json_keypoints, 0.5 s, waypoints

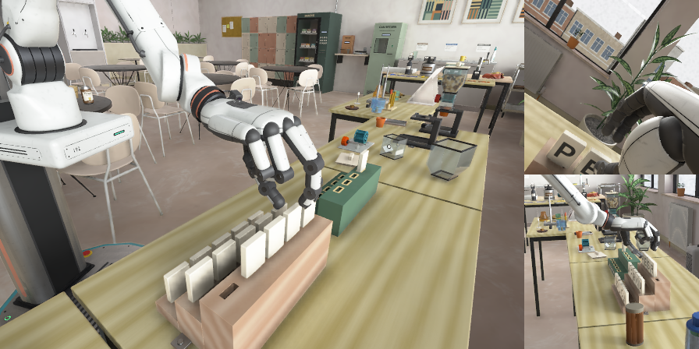R 786 -204 191, 43 -17 -89, 82 -33 46, 40, tips 21 36 176, 33 97 178, 8 98 178, -14 57 93, -30 56 84. Base. Camera 838 -607 418, -22 88 -43, 97 26 2
{"arm": {"points": [734.0, -183.3, 297.6, 760.9, -193.6, 177.2, 810.5, -213.8, 205.2], "thumb": [21.1, 35.5, 176.4], "index": [33.4, 96.7, 178.0], "middle": [8.3, 97.7, 177.7], "ring": [-13.9, 57.1, 93.4], "little": [-30.1, 55.8, 84.3]}, "base": [0.0, 0.0, 0.000]}

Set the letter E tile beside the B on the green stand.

{"arm": {"points": [733.9, -183.1, 292.1, 760.8, -193.9, 171.8, 810.2, -214.2, 199.8], "thumb": [21.2, 35.8, 175.9], "index": [33.4, 97.1, 177.4], "middle": [8.3, 98.1, 177.7], "ring": [-14.0, 57.3, 93.5], "little": [-29.9, 55.6, 84.6]}}
